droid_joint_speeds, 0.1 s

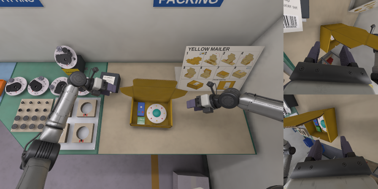R joints 28 76 -68 116 93 -34 36, 355 -310 169, 15 59 -79, -21 -77 -61, 53. L joints 34 23 -38 76 86 -82 11, 525 99 169, -19 -75 -64, -15 -62 77, 58. Torso joints 510. Base. Head -11 69. Camera 215 -11 833, 36 -7 -93, -20 -98 0

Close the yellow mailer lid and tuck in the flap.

[-0.18, -0.38, 0.54, -0.99, 1.60, -0.44, -1.66, 0.43, 0.02, 0.00, 0.00, -0.03, 0.00, -0.01, -0.02, 0.38, 0.003, 0.000, 0.000, 0.00, 0.00, 0.00]
